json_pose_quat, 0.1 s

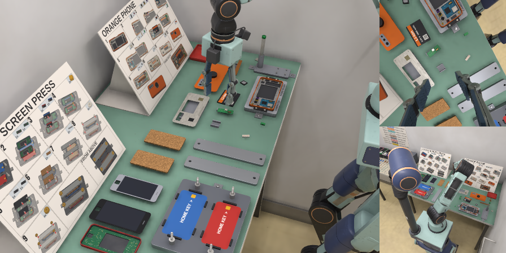R 502 29 126, 0 -1 -100, -95 31 -1, 64. Base. Camera 233 1107 933, 24 -73 -64, -95 -33 2
{"arm": {"position": [0.502, 0.029, 0.126], "rotation": [0.000, 0.587, -0.810, 0.004], "gripper": 0.064}, "base": [0.000, 0.000, 0.000]}

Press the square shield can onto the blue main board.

{"arm": {"position": [0.503, 0.026, 0.120], "rotation": [0.001, 0.413, -0.911, 0.004], "gripper": 0.025}}
